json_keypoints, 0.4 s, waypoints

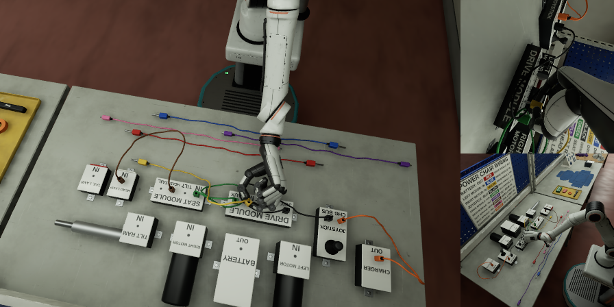R 778 74 926, 73 -55 -41, 59 80 -3, 3, tips 23 49 154, 25 82 157, 9 64 89, -14 61 79, -31 60 72. Base. Camera 968 47 1790, -37 -6 -93, -18 98 1
{"arm": {"points": [690.3, 140.4, 975.3, 770.9, 65.1, 926.6, 784.5, 83.7, 926.0], "thumb": [22.9, 49.0, 153.9], "index": [25.4, 82.5, 156.9], "middle": [9.2, 64.1, 88.8], "ring": [-14.3, 60.7, 79.4], "little": [-31.5, 59.9, 71.8]}, "base": [0.0, 0.0, 0.000]}

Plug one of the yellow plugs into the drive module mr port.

{"arm": {"points": [687.7, 136.3, 962.8, 770.7, 64.3, 913.5, 782.5, 80.5, 913.7], "thumb": [26.2, 65.0, 147.1], "index": [28.5, 65.3, 147.5], "middle": [9.2, 64.2, 88.7], "ring": [-14.8, 60.4, 79.2], "little": [-30.9, 59.9, 71.7]}, "base": [0.0, 0.2, 0.000]}
